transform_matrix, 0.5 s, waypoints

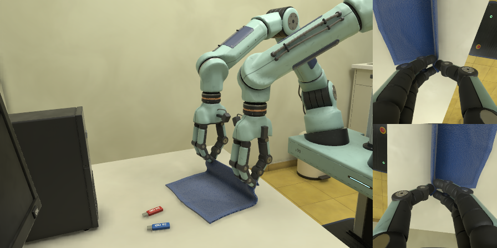R 645 -36 835, 6 1 -100, 98 21 6, 0, tips 0 -13 177, 15 5 178, -15 5 178. L 603 154 835, 6 1 -100, -98 -21 -6, 0, tips 0 12 176, 15 -6 178, -15 -6 178. Camera 977 805 1208, -28 -92 -28, -95 30 -5
right matrix: -0.212 0.976 0.059 0.645 0.977 0.211 0.012 -0.036 -0.001 0.060 -0.998 0.835; gripper: 0.000; thumb: 0.000 -0.013 0.177; index: 0.015 0.005 0.178; middle: -0.015 0.005 0.178
left matrix: 0.211 -0.976 0.057 0.603 -0.977 -0.211 0.014 0.154 -0.002 -0.059 -0.998 0.835; gripper: 0.000; thumb: 0.000 0.012 0.176; index: 0.015 -0.006 0.178; middle: -0.015 -0.006 0.178

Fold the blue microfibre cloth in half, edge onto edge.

right matrix: -0.211 0.977 0.019 0.729 0.978 0.211 0.004 -0.022 0.000 0.020 -1.000 0.824; thumb: 0.000 0.017 0.160; index: 0.015 -0.019 0.166; middle: -0.015 -0.019 0.166
left matrix: 0.212 -0.977 0.018 0.683 -0.977 -0.212 0.009 0.167 -0.005 -0.020 -1.000 0.823; thumb: 0.000 -0.016 0.161; index: 0.015 0.018 0.166; middle: -0.015 0.018 0.166
